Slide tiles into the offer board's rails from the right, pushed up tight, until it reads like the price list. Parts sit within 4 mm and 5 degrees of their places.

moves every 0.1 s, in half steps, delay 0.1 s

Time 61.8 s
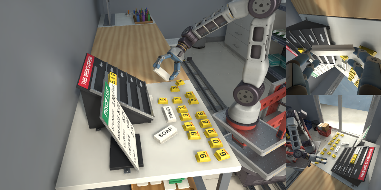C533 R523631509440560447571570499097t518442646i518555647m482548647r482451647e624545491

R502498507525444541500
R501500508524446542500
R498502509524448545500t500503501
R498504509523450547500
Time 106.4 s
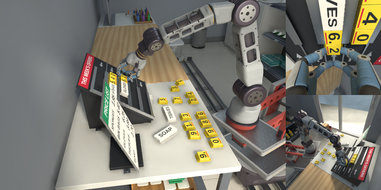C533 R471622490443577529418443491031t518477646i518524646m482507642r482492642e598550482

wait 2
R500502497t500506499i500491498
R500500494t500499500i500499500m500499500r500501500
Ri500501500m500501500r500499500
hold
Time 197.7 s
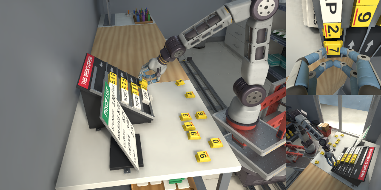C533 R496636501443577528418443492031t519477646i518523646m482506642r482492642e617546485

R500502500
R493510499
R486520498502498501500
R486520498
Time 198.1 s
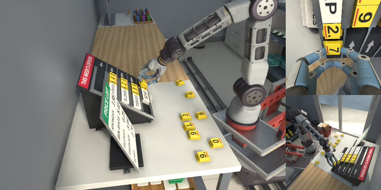C533 R495637501443577528418443492031t519477646i518523646m482506642r482492642e616546485

R493514496
R498506493
R501502487
R503502479
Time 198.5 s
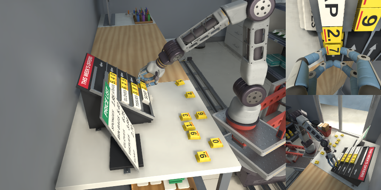C533 R494639500442577528419442491031t518477646i518523646m482506642r482492642e613546485

R504502469
R504502461
R503502463
R503502476
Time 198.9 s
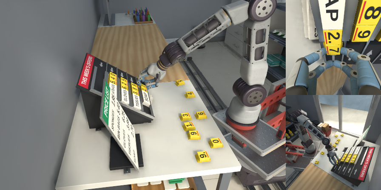C533 R495639494442577528419442491031t518477646i518523646m482506642r482492642e614546484

hold
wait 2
R500500497t500507498i500491498m500499500r500501500
R501500496t500499500i500499500m500499500r500501500
Ri500501500m500501500r500499500
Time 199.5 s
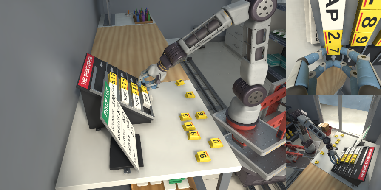C533 R495639491442577528419442490031t518477646i518524646m482506642r482492642e614546483

R501498498
R503498500t500499500m500502500r500498500
R504494498i500501500m500502500
R514486496498500499500t500495500i500505500m500506501r500494501
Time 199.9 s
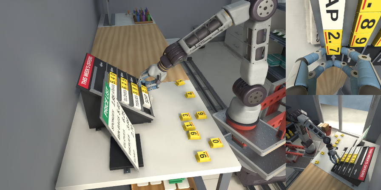C533 R496639491442577528419442491035t518475646i518526647m482507642r482491642e614546483

R527476487500500497500t500492500i500509500m500516503r500484503
R548474463501500493500t500490500i500510500m500523504r500479504
R562480438502500489500t500489500i500511500m500523503r500478503
R567492420502500486500t500490500i500510500m500519502r500483502
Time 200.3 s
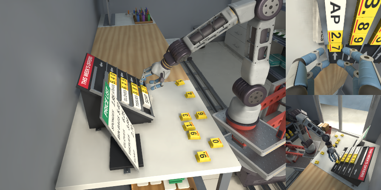C533 R501635487444578528417444491050t518467647i518533647m482521645r482478645e621545484

R565502413502500483500t500494500i500506500r500489501
R563506409500500482500t500499500i500502500
R563508409501502480500i500499500
R563508409503500479500
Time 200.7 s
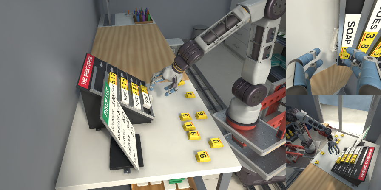C533 R515634470453583530412454490067t518458647i518541647m482539647r482461647e626545484

R562510408503500479500
R562510408501500477500m500501500
R562508408501500477500
R563508409501500477500
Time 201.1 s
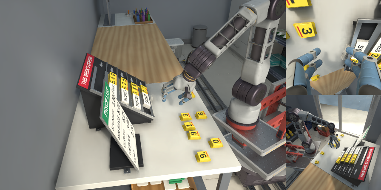C533 R529636451466588532406467489066t518459647i518541647m482540647r482460647e623545481

R563508409500500479500
R562510408500500479500
R562510408501500480500
R562510408501502480500
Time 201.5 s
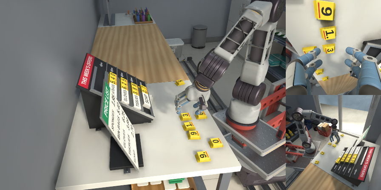C533 R543637432479592533402482489065t518459647i518541647m482540647r482460647e619546474

R562510411501502480500
R561514412500500482500
R558518415500500484500
R544522435499500489500
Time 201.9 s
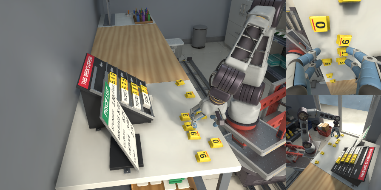C533 R556640414491594534401495489065t518459647i518541647m482540647r482460647e614548464

R527524460
R512516484
hold
hold
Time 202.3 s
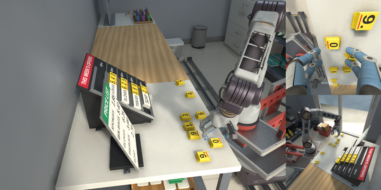C533 R563644404496594534401499489065t518459647i518541647m482540647r482460647e612550457

R500500500
R500502500t500502500i500498500m500498500r500502500
R500514500t500505500i500495500m500495500r500505500
R499528502501502498500t500508500i500492500m500492500r500509500
R500528500t500510500i500489500m500489500r500511500
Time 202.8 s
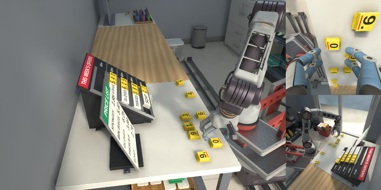C533 R563645404496594534401500489062t518461647i518539647m482539647r482462647e612550457

R500518500t500511500i500488500m500488500r500512500
Rt500511500i500488500m500488500r500512500
R500502500t500511500i500488500m500489500r500507500
Rt500505500i500494500m500494500r500506500
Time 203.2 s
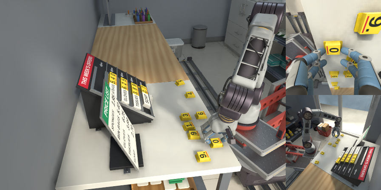C533 R563649404497594535400500490036t518474647i518526647m482526647r482475647e611551455

Rt500503499i500495498m500497499r500504499
Rt500507497i500488496m500493497r500509497
Rt500511495i500482493m500487494r500514494
Rt500513495i500481493m500487494r500513494
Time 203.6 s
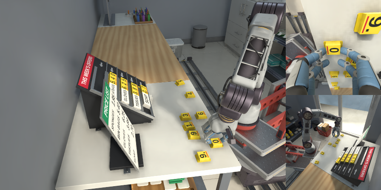C533 R563649404497594534400500490032t518476647i518524647m482518646r482482646e611551455

R500496500t500514496i500480494m500490497r500510497
R499490502i500481494r500504499
R496476505t500513496m500498500
R492462512499500502500
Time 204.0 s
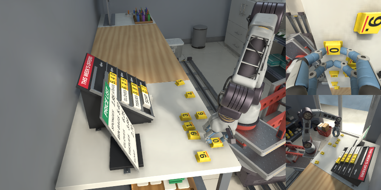C533 R563648404497594535400500490031t518477647i518524647m482507642r482493642e611551455

R477454536499500504500
R460454561499500510500
R449466580499500513500
R445480587500500516500
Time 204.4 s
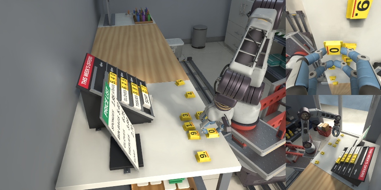C533 R558640411494594534401497490031t518477647i518524647m482507642r482493642e614549462

R442492590500500516500
R442494590498500517500
R441496592500500518500
R442494590500500518500
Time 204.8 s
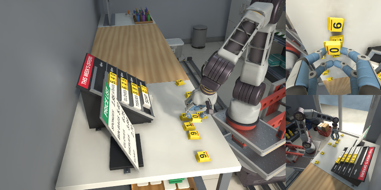C533 R546637430484593532401486490031t518477647i518524647m482507642r482493642e618546473

R441494589500500518500
R440494591499500520500
R441496592500500521500
R442494590500500521500
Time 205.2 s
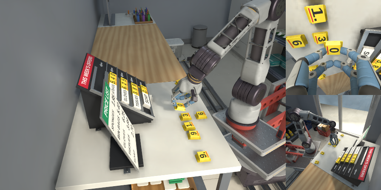C533 R533636449472591532404473491031t518477647i518524647m482507642r482493642e623545480

R442496590499500520500
R441494592499500520500
R440494591499500520500
R441496589499498520500
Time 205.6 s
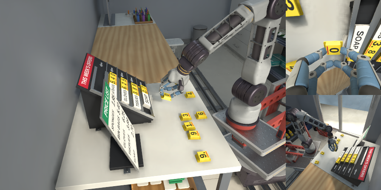C533 R521635468459586530409460491031t518477647i518524647m482507642r482493642e627545484

R440496591498498517500
R440496591500500516500
R439498588500502516500
R442502582498500514500
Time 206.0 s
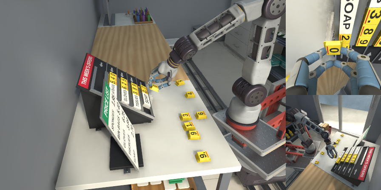C533 R508634487449581529414450491031t518477647i518524647m482507642r482493642e625545485

R450510560499500510500
R463514537500500506500
R480512514
R492504506
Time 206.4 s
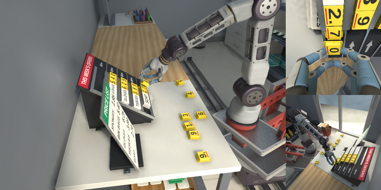C533 R498635500444578528418444492031t518477647i518524647m482507642r482493642e618545485

hold
hold
R493510499502500501500
R486520498502498501500
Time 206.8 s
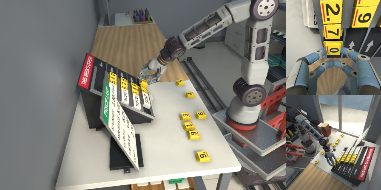C533 R497636501443577528418443492031t518477647i518524647m482507642r482493642e617546485

R486520498
R493512496
R498506493
R502502489
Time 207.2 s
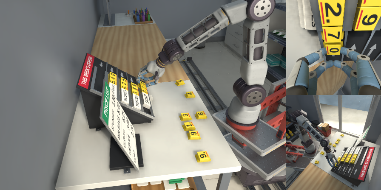C533 R494639501443577528418443491031t518477647i518524647m482507642r482493642e613546485

R503502479
R504502469
R504502461
R503502463
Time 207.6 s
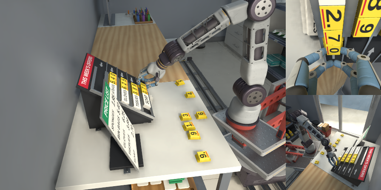C533 R495639496443577528419443491031t518477646i518524647m482507642r482493642e614546484

R503502476
hold
hold
hold
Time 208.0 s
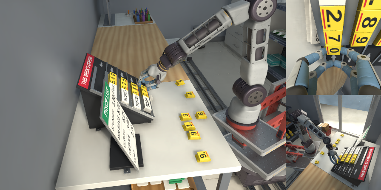C533 R495639491443577528419443491031t518477646i518524647m482507642r482493642e614546483

R500500497t500506498i500490497r500501499
R501500496t500499500i500499500m500499500r500501500
R501500496i500501500m500501500r500499500
R501498498
R503498500t500499500i500501500m500502500r500499500
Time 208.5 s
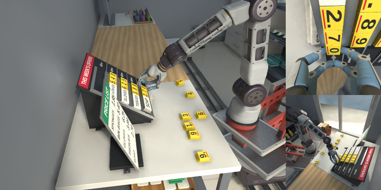C533 R495639491443577528419443491034t518476647i518525647m482507642r482493642e614546483

R502496504m500502500r500498500
R499498520t500495500i500504500m500506501r500494501
R492498533t500493500i500506500m500515503r500485503
R485494532t500495500i500505500m500517504r500483504
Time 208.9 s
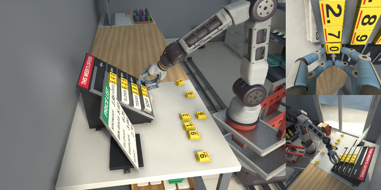C533 R495639493443577528419443491040t518472647i518528647m482511643r482489643e615546484

R476486521t500498500i500501499m500514503r500486503
R471480506t500501500m500508502r500491502
R471482493m500504501
R483488480i500499500m500503500
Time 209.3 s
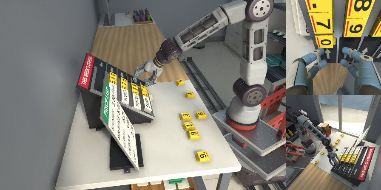C533 R490636497443577528418443491045t518469647i518530646m482527647r482473646e612546484

R497496470
R504498469r500499500
R504500471
R501500477
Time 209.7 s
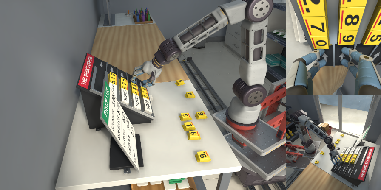C533 R489635491443577529418443491044t518470647i518530647m482529646r482471647e611547483

R500500484
R501500493
hold
Rt501501500
hold
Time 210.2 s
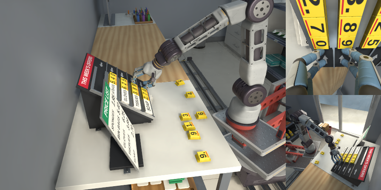C533 R490635489443577529418443491044t518470647i518529647m482530646r482471647e611547483

Rt501499500i500502500m500502500r500498500
R502498501t500495500i500506500m500505500r500494500
R503496505t500490500i500511500m500508500r500491500
R512492505t500486499i500516499m500511500r500489500
R521490503497502503500t500487499i500517499m500512500r500489500
R530494499487508515500t500490500i500511500m500512500r500488500
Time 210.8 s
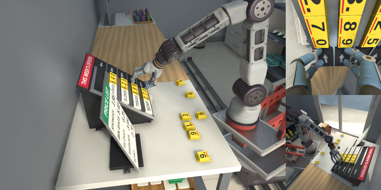C533 R491634489443577528419443491062t518461647i518539647m482537647r482463647e612546483

R533504499476512527500t500491500i500508500m500512500r500488500
R530510499476512524500i500505501m500509500r500491500
R521514497484508515500t500496500i500503500
R510510498
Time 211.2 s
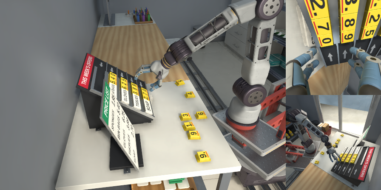C533 R497634489434571523427431504087t518448646i518551647m482551647r482449647e621545484

R504504498497500503500
hold
R500500500
R497502500
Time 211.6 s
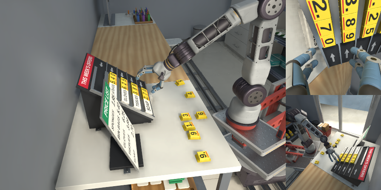C533 R498635489432570522430429508090t518447646i518553647m482553647r482448647e623545485

R491508498
R486514495501500498500
R486518495
R490516499
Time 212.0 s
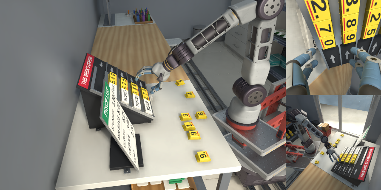C533 R496636488432570522430429507090t518447646i518553647m482553647r482447647e620545484

R494510500
R497508500
hold
hold
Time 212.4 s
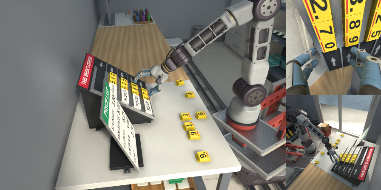C533 R495639488432570522430429507089t518448646i518553647m482553647r482447647e618546484

hold
R504502501t500497500
R511502502
R519502503t500496500
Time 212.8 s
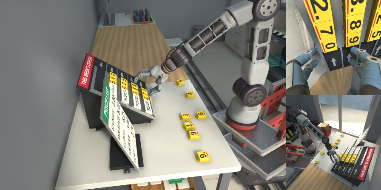C533 R495639488432570522429430507087t518450646i518553646m482553647r482447647e618546484

R524502503t500495500
R526502504t500494500
R523500504
R513494503t500493500
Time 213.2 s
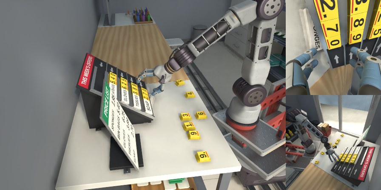C533 R500639488432570522430429507087t518450647i518553646m482553647r482447647e622545484

R503488500
R487484499t500501500
R476490497t500503500
R471500496
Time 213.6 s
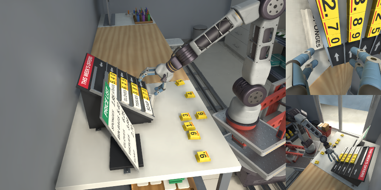C533 R501637489432570522430429507094t518443647i518553646m482553647r482447647e624545485

R476508497t500502500
R486512498
R494514500
hold
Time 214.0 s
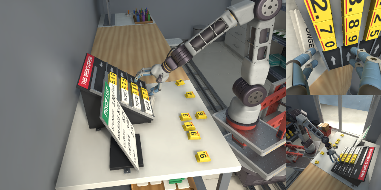C533 R496638488432570522429429507090t518447647i518553646m482553647r482447647e619545484

R503504500
R510502501t500497500
R521502503
R537502506t500496500
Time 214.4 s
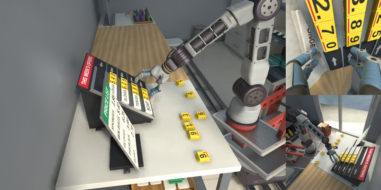C533 R496639488432570522429429507087t518450647i518553646m482553647r482447647e619545484

R550502507t500495500
R557502507t500494500
R556502506
R546502505t500493499
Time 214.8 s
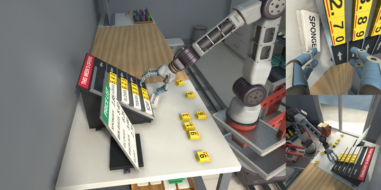C533 R505639489432570522430429507087t518450647i518553646m482553647r482447647e628545485

R531502504t500492499
R517496502
R507490501t500492499
R502480501
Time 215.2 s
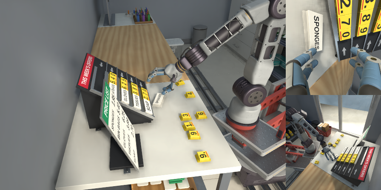C533 R512639490432570522430429507090t519447646i518553646m482553647r482447647e635545486

R500474500t500499500
R500480500t500504501
Rt500505501
hold
